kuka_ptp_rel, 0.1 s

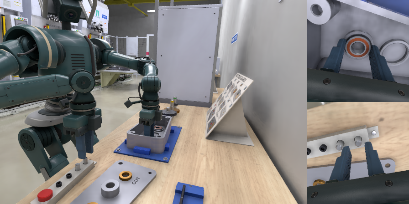R joints 22 68 -28 127 -109 99 -135, 336 -317 61, 0 0 -100, 1 100 0, 24. L joints 81 -6 -96 65 -96 81 -108, 462 -97 32, 0 0 -100, 0 100 0, 41. Torso joints 414. Base. Camera 655 -733 338, -27 93 -24, 96 28 3

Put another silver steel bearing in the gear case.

L: PTP_REL {A1 -0.01, A2 -0.05, A3 0.02, A4 -0.05, A5 0.06, A6 0.07, A7 0.08}
L: GRIP(30.7)
